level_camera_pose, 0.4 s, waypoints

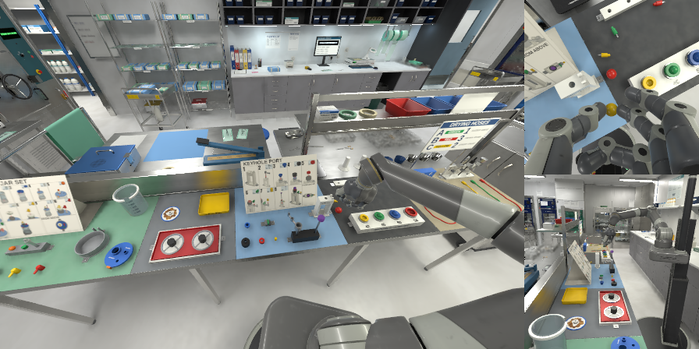R 396 627 498, 13 95 30, 92 0 -39, 14, tips 0 -20 177, 30 28 178, 0 18 179, -30 -25 119. Base. Camera 839, 0 68 73, 100 0 0
R599657375513595530592500461014t500500500i500500500m500500500r500500500 B500500500

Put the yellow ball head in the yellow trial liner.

R627677376517594530588500452000t500509497m500486495
